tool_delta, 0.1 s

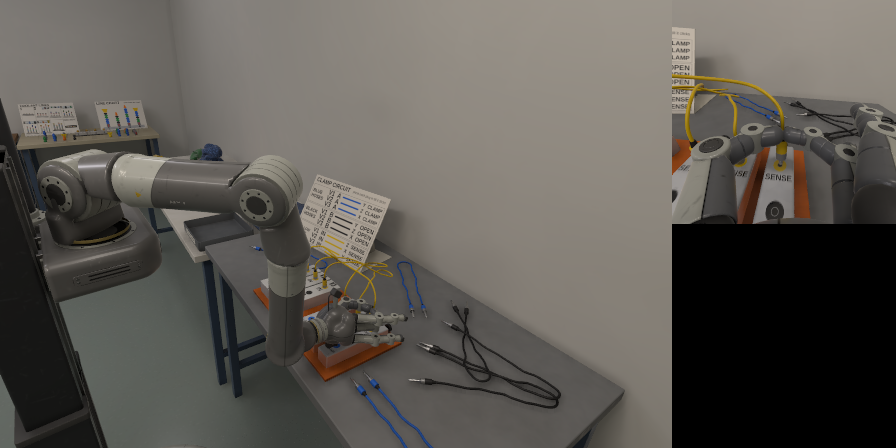R 118 637 853, 79 10 60, 60 0 -80, 0, tips 0 -13 159, 30 95 176, 0 8 161, -30 98 175. Base. Camera 1619, 1 41 91, 100 -3 0

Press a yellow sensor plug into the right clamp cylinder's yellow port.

R488499514500502500500t500516489i500500500m500474480r500501500 B500500500
